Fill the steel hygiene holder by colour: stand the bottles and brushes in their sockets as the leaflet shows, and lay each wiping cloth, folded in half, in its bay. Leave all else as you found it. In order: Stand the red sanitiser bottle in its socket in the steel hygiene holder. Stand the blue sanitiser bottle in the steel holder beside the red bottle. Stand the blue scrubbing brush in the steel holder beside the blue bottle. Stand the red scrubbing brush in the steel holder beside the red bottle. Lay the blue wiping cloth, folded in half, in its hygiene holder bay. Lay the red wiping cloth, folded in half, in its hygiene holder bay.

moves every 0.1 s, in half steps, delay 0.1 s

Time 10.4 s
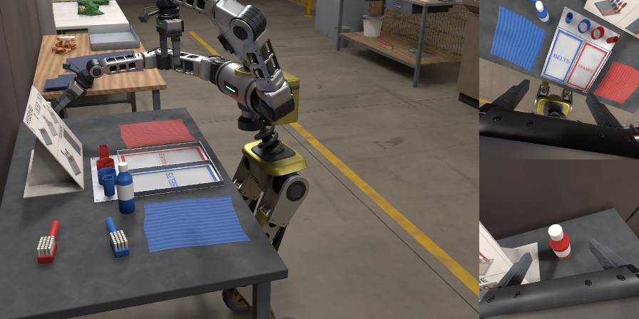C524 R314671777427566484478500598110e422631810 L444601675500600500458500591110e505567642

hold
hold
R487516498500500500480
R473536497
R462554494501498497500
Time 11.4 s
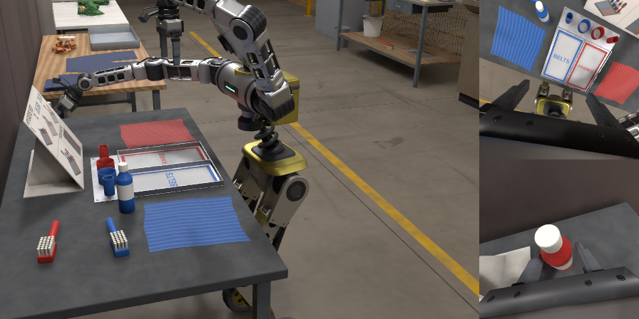C524 R303685774428567484478500598050e413638795 L444601675500600500458500591110e505567642

R498504501500500500460
R499502503500502500460
R499502503500502500490
R499502503500500500490
R498502501500500500490
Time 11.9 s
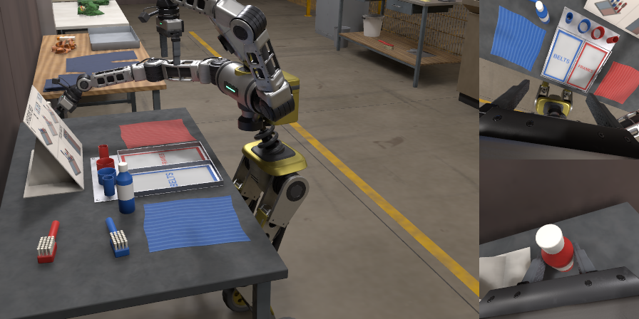C524 R302685774428567484479500598049e413639794 L444601675500600500458500591110e505567642

hold
hold
R499484503
R505462504
R525438507e520460546 Le500500500
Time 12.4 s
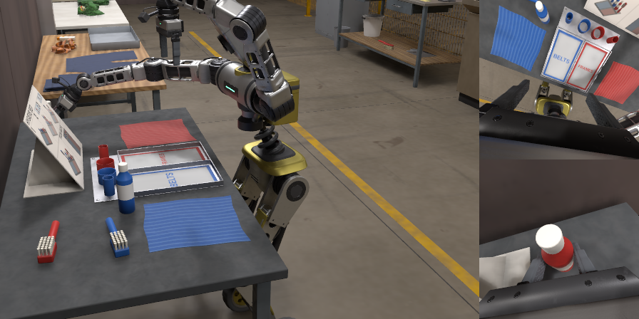C524 R302684775428568484479500598049e413638794 L444601675500600500458500591110e505567642

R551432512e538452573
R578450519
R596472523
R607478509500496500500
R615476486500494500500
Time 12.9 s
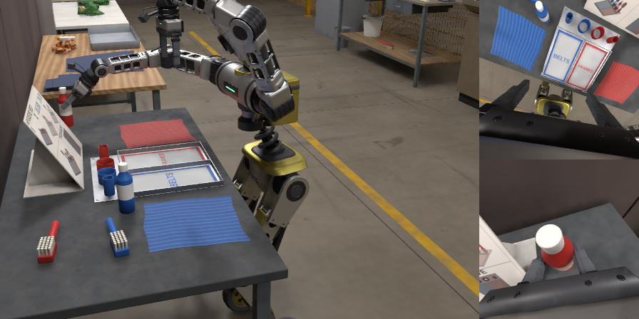C524 R321671780428567485479500598049e425630814 L444601675500600500458500591110e505567642

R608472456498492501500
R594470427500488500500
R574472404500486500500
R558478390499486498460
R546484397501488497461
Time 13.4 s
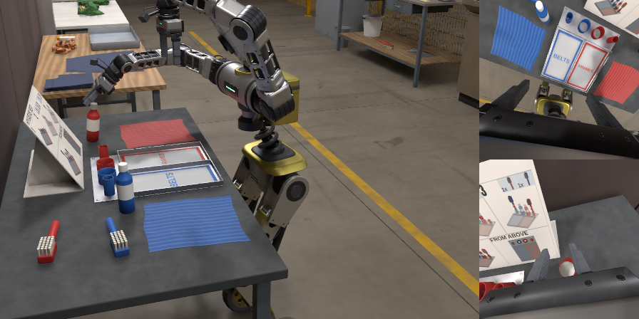C524 R348663759429567476468500595039e436631824 L444601675500600500458500591110e505567642

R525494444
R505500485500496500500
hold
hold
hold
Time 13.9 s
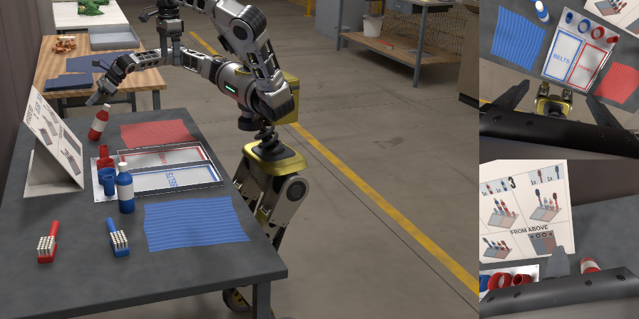C524 R351662752430567474465500594000e434630822 L444601675500600500458500591110e505567642

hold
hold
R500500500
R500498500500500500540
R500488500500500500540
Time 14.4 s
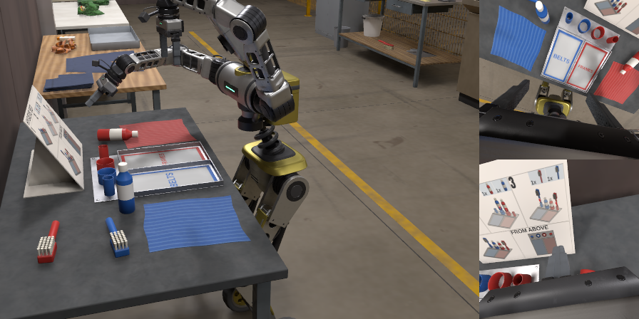C524 R351662752431567474465500594000e434630823 L444601675500600500458500591110e505567642

R500478500500500500540
R500470500500500500536
R500466500
R500468500
R500474500
